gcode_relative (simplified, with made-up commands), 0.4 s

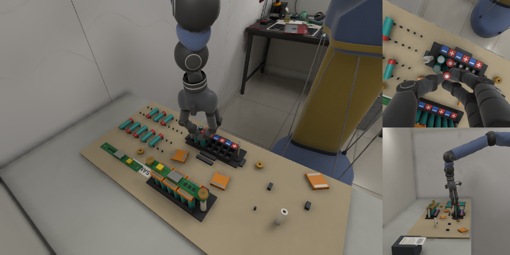R 748 -508 97, -10 3 -99, -20 98 5, 2, tips 0 -16 176, 15 16 178, -15 0 175. Base. Camera 1147 -312 529, -64 -37 -67, -46 88 -5

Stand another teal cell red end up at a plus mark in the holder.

G91 G1 X-0.5 Y-0.7 Z-8.7 A0.0 B0.0 C0.0 S0.0
